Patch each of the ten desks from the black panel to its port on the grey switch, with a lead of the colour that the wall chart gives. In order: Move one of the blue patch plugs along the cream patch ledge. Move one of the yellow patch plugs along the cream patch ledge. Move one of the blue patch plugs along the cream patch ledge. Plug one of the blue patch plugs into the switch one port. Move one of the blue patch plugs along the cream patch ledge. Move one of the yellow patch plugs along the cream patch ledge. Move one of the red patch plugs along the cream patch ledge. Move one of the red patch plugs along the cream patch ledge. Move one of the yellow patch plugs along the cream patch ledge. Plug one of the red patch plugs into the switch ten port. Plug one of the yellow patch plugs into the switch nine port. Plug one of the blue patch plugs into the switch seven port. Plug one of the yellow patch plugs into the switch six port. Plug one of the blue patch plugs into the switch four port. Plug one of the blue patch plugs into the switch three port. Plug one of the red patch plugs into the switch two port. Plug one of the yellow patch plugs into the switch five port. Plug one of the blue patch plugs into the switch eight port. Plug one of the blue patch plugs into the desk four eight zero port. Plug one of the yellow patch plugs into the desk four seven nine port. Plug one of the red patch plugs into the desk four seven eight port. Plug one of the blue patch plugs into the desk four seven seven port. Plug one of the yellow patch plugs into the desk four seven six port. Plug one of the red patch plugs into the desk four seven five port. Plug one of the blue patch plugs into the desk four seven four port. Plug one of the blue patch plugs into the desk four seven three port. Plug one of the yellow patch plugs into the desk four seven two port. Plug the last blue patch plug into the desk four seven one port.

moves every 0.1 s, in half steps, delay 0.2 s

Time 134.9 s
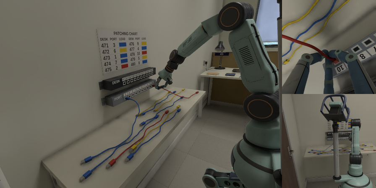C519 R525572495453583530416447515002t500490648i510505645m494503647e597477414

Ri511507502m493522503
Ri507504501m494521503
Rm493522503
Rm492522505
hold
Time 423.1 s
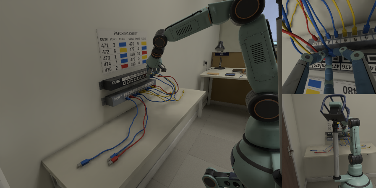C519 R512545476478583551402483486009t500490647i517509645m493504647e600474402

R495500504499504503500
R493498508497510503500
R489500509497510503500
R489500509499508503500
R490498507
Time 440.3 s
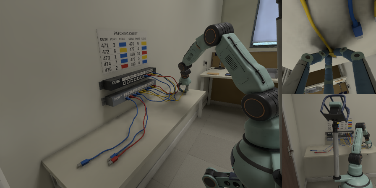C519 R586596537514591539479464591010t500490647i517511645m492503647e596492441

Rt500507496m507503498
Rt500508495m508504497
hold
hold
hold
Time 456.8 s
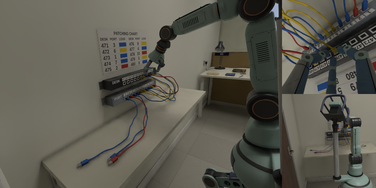C519 R510539468458585531413453511023t500492647i526515647m491517650e606472399

R481514429498464496500
R482524431499464498500
R481530434499464498500
R482534436498464496500
R482540436498462496500
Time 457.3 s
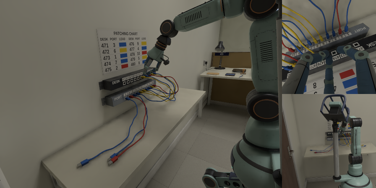C519 R506537452452586516413455482016t500492647i526515647m493505647e609471397

R482542436499462498500
R481540438499464498500
R483540438501464497500
R482540436501462497500
R482540436499464498500
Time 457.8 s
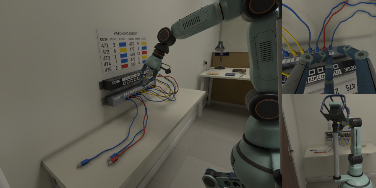C519 R500549432452588498424458450016t500492647i526515647m493505647e606472398

R479540435499464498500
R479540435501464497500
R481542434501462497500
R481542434499462498500
R481540434499464498500
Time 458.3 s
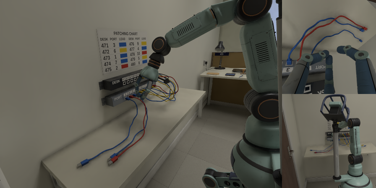C519 R495560414458589484445460426016t500492647i526515647m493505647e599474400

R481540434501464497500
R480540432502464499500
R481540434502464499500
R484542439502466499500
R484544446500470500500
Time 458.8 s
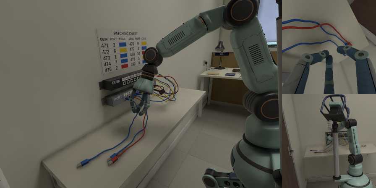C519 R491570397466590473470462412016t500492647i526515647m493505647e590477401

R487550457500476500500
R491556471500484500500
R498562486500492500500
R500562496
R500552500
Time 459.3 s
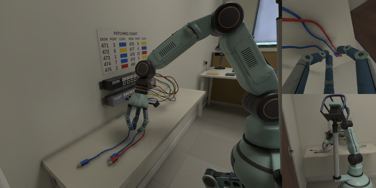C519 R488584383475591466493463407016t500492647i526515647m493505647e578482400

R498540496
R494524481
R486508465500498500500
R481500458
R480500456500498500500
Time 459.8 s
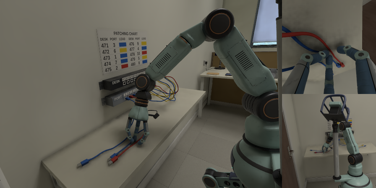C519 R487596381475591466493463407016t500492647i526515647m493505647e572486400

R481500454t500501500
R482500455500498500500
R483498457
R482494460498498501500
R486480474t500499500
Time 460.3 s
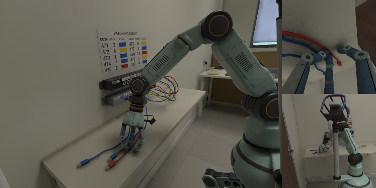C519 R481596367476591466495464407015t500492647i526515647m493505647e567489395

R491466484500498500500t500499500
R483458481t500501500
R473458475500498500500t500501500
R473466475
R481478482500498500500
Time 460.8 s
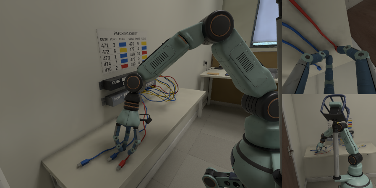C519 R478589361477591465497463407016t500491647i526515647m493505647e567489393

R489488490
hold
hold
hold
R504510498500498500500
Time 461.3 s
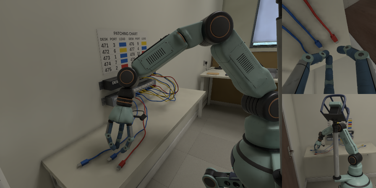C519 R473584357477591465498464407015t500492647i526515647m493505647e565490391

R507520492500494500500
R510534489501492502500
R511542486501490502500
R508540490
R506534495500496500500
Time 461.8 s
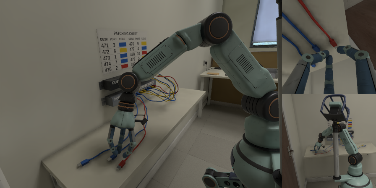C519 R475589355478591464502464407015t500492647i526515647m493505647e564491391

R502522499500498500500
R500514500
hold
R500502500
hold
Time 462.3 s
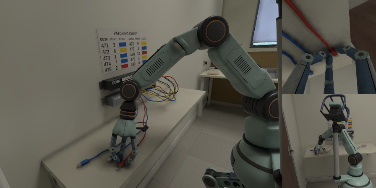C519 R476596354479591464505464407015t500492647i526515647m493505647e561493390

Rt500499500
Ri492495500
Ri489494499
Rt500498500i484491493
Ri483490491
Rt500499501i484490491m501499498
Rt500501501i484490490m503501497
R500502500t500503501i485489490m505503497
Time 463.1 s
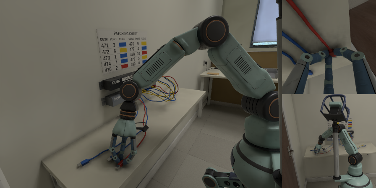C519 R476596354479591464505464407009t500491646i517510644m492503647e561493390

Rt500504500m507504497
Rt500506499m509505498
Rt500506497m510504498
hold
hold
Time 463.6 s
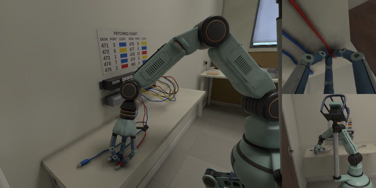C519 R476596354479591464505464407009t500491648i515511644m492505646e562493391

hold
hold
R500498500
R500492500
R500478500
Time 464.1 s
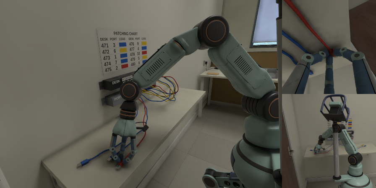C519 R476596354479591464505464407008t500492648i516510644m493505647e562493390

R503466501
R508454512499504503500
R516446526499510503500
R533446549502520504500
R545454565503530503500
